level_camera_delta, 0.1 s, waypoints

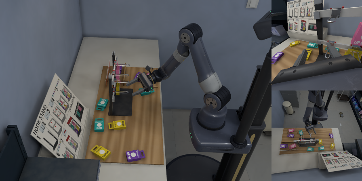R 5 1090 1287, -88 28 -39, -45 -19 87, 70. Base. Camera 1277, 2 65 76, 100 -3 0

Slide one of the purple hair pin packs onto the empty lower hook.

R513513423532451493500 B500499500
